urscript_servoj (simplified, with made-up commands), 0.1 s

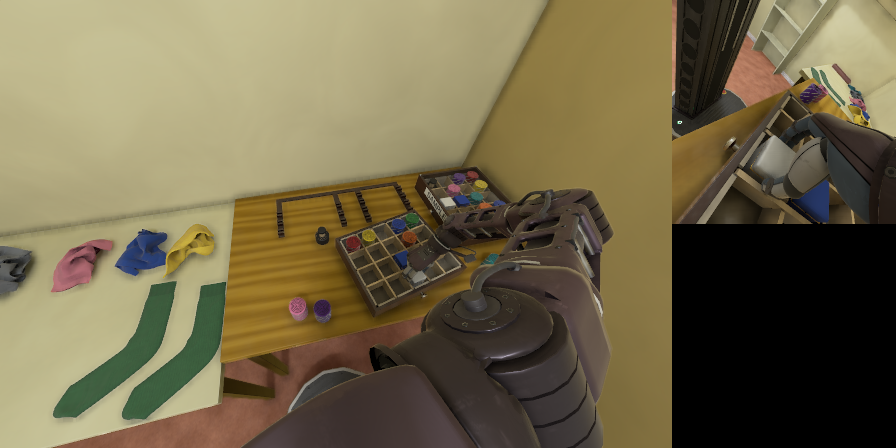R joints 40 79 -96 72 151 -53 -133, 259 -427 886, -2 1 -100, 11 99 0, 46, tips 13 9 104, 20 68 105, 6 67 105, -8 36 47, -18 35 43. Torso joints 826. Base. Camera 114 -42 1546, 54 -32 -78, -52 -85 0
servoj([0.6955, 1.3868, -1.6788, 1.2526, 2.6353, -0.9229, -2.3270])
rq_move(109)
set_thumb([0.013, 0.009, 0.104])
set_index([0.020, 0.068, 0.105])
set_middle([0.006, 0.067, 0.105])
set_ring([-0.008, 0.036, 0.047])
set_little([-0.018, 0.035, 0.043])
set_torso([0.826])
set_base([0.000, 0.000, 0.0000])

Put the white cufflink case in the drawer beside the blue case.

servoj([0.6913, 1.3799, -1.6786, 1.2417, 2.6417, -0.9268, -2.3342])
rq_move(79)
set_thumb([0.013, 0.004, 0.104])
set_index([0.020, 0.073, 0.105])
set_middle([0.006, 0.072, 0.105])
set_little([-0.018, 0.034, 0.044])
